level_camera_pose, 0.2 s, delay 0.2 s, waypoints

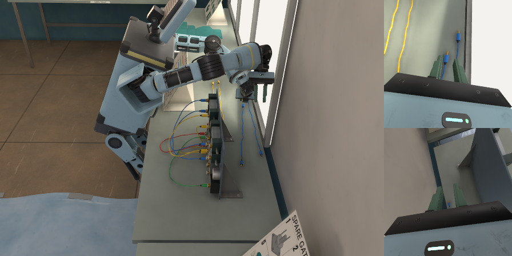R 315 857 1342, -3 77 -64, -100 0 5, 26. L 328 1149 1800, 7 76 64, 99 0 -11, 26. Base. Camera 1218, 1 61 80, 100 -1 0
R579714586497577436400500505026 L582787700507576564599500489026 B500500500

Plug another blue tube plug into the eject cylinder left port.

R578714586497577436400500504026 L582788700507576564599500490026 B500499500
